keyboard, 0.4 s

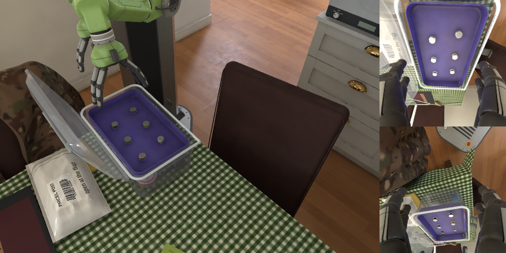R -306 648 884, 12 97 -23, 89 0 45, 126, tips 18 -74 147, 18 74 147, -18 74 147, -18 -74 147. L -203 606 678, 16 96 -24, 78 3 63, 126, tips 18 74 147, 18 -74 147, -18 -75 147, -18 74 147. Camera 846, 0 75 67, 100 0 0

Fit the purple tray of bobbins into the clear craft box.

esc
